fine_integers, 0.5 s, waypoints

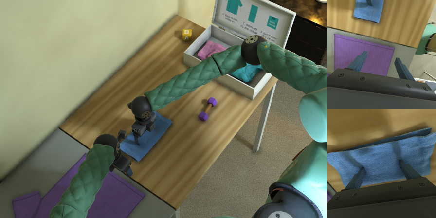R 792 8 18, 0 0 -100, 8 -100 0, 94. L 687 244 181, 1 -18 -98, -100 -7 0, 79. Base. Camera 0 697 1670, 41 -41 -81, -75 -66 -4
79181,812,1843,31357,1327,48,9356,68659,24388,18145,22003,-20535,1946,7876,0,0,0

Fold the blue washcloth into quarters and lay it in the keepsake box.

79180,715,1399,31349,1327,34,8756,68726,24382,18111,22000,-20532,1935,7876,-3,-1,3
